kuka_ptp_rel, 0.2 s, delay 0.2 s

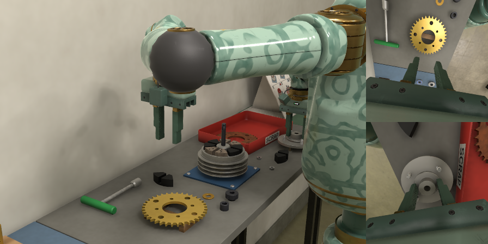R joints 38 72 -67 130 84 -91 -5, 293 -310 884, 0 0 -100, 100 0 0, 42. L joints 96 72 -94 128 122 -106 -1, 359 305 1052, 1 0 -100, -100 1 -1, 34. Torso joints 391. Base. Camera -196 1081 1402, 53 -79 -32, -83 -56 0

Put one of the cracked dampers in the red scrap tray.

R: PTP_REL {A1 0.70, A2 0.74, A3 0.38, A4 1.00, A5 1.36, A6 -0.81, A7 0.41}
R: GRIP(45.5)
